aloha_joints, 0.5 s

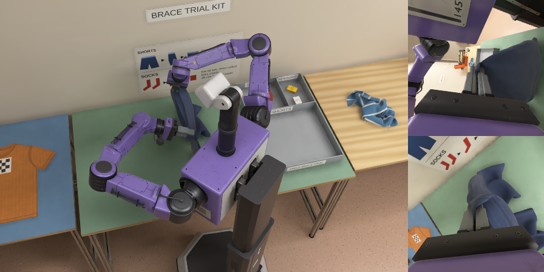R joints 145 52 36 117 73 78 93, 511 -283 309, 32 -15 -94, -85 -48 -22, 8. L joints 100 21 72 101 15 -75 12, 282 -98 333, -78 -55 -31, 25 18 -95, 7. Torso joints 835. Base. Camera -388 764 1770, 34 -49 -80, -81 -58 1
[1.741, 0.370, 1.251, 1.771, 0.257, -1.311, 0.201, 0.07, 2.538, 0.904, 0.621, 2.043, 1.266, 1.367, 1.629, 0.09, 0.835, 0.000, 0.000, 0.000]

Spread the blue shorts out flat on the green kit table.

[1.726, 0.277, 1.265, 1.699, 0.284, -1.369, 0.217, 0.05, 2.644, 1.010, 0.525, 2.103, 1.205, 1.423, 1.615, 0.09, 0.835, 0.000, 0.000, 0.042]
